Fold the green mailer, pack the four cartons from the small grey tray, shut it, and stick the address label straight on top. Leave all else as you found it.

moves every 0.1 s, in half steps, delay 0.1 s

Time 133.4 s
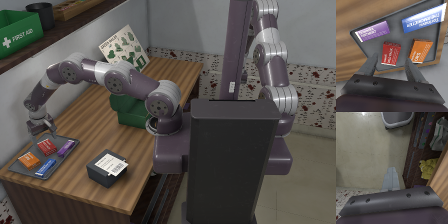C535 R578688547500600500400500504000e583576506 L361713493488598513428500431074e420613471

L496554507
L499526502
L500506500
hold
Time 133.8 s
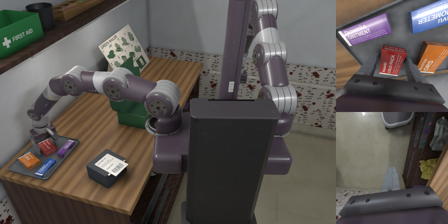C535 R578688548500600500400500504000e583576506 L360725496488599512428500431074e419625472

hold
L503498499500500500460
L504498497500500500460
L502498496500500500460
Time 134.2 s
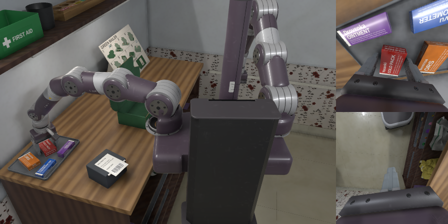C535 R578688548500600500400500504000e583576506 L359726496488598513428500431063e419626473

L502498496500500500490
L501498498502500501490
L501498498500500500490
hold
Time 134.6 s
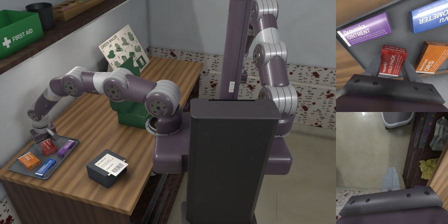C535 R578688548500600500400500504000e583576506 L359726496488598513428500431055e419626472

hold
hold
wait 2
L503486499
L506470497
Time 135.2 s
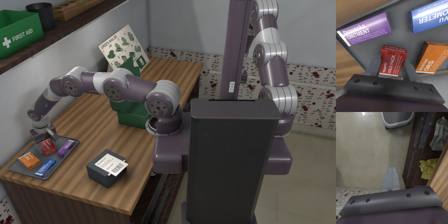C535 R578688548500600500400500504000e583576506 L359726496488599513428500431055e419626472

L530440486502496501500
L561420476500494500500
L598426473500494500500
L625446478499492497500
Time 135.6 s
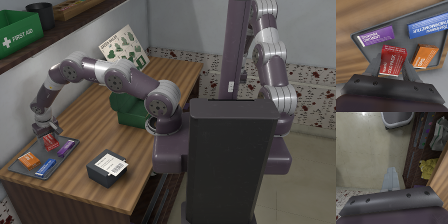C535 R578688548500600500400500504000e583576506 L367714493486598513430499429055e421611471

L638456492499490497500
L638458505499490497500
L636458520499490497500
L635456531500490496500
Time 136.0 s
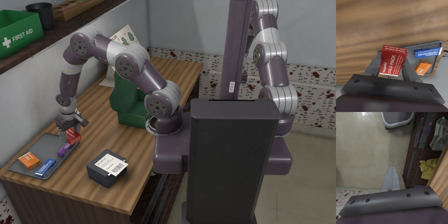C535 R578688548500600500400500504000e583576506 L395705492485598511435499424055e434589472

Re500500500 L631456543500490496500e568436538
Re500500500 L626458549501490498500e566442546
L611464555501492498500e568456543
Re500500500 L597468556501492498500e577472530
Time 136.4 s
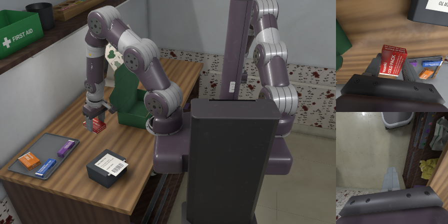C535 R578688548500600500400500504000e583576506 L421696501485598510441499419055e448575480

Re502500501 L593470563499492497500e586482525
Re500498500 L604472573500490500500e588488526
L610476583501490498500
L606480595501488498500
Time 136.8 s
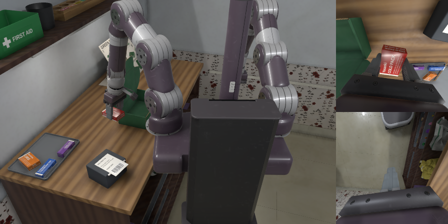C535 R578688547500600500400500504000e583576506 L441690515484598509447499415055e466571485

L598488602501488498500
L589496610501488498500
L578506618502488496500
L564520622504488497500
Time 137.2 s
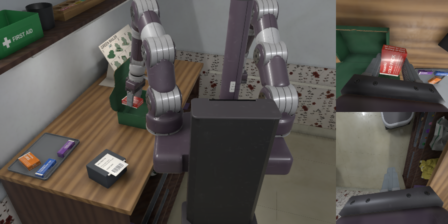C535 R578688548500600500400500504000e583576506 L460688537483598507455498411055e480572494

L546534626503488499500
L526550625503488499500
L508568622503488499500
L489584610504488500500
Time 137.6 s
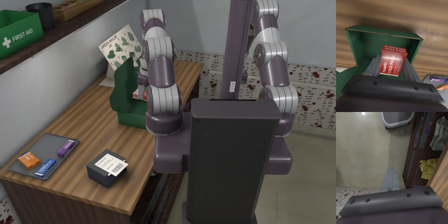C535 R578688548500600500400500504000e583576506 L468697563484599505463498407055e485586511

L481598587504492500500
L485618549504496502500
L493616517
L499576502
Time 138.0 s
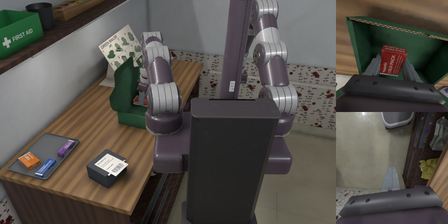C535 R578688548500600500400500504000e583575505 L465719578483599504468498405055e483611524

L502530501
L503508499503500499500
hold
hold
